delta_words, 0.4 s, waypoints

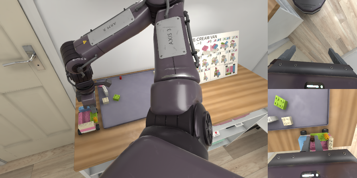R -186 461 355, 0 100 0, 30 0 -96, 14. L -441 406 40, 0 100 0, -45 0 -89, 110. Base. Head -63 43. Camera 545, 0 69 73, 100 0 0

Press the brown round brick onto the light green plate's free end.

R right 1 down 5 close 14 L right 0 tipaway 0 B500500500
